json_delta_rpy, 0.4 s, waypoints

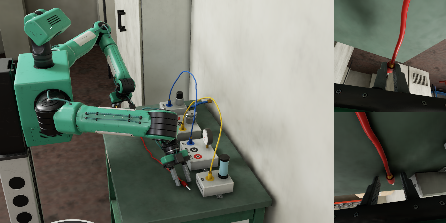R 554 -279 17, 18 -64 -74, 96 27 0, 42. L 368 364 76, -20 60 -77, -95 -32 0, 14. Base. Camera 151 -1611 1103, 21 85 -48, 97 -25 0

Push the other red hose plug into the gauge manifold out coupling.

{"right": {"position": {"x": 0.5, "y": -0.1, "z": -0.4}, "grip": 0.02}, "left": {"position": {"x": 0.2, "y": 0.0, "z": 0.0}, "grip": 0.00}, "base": {"forward": -0.2, "left": 0.1, "turn_left": 0.0}}
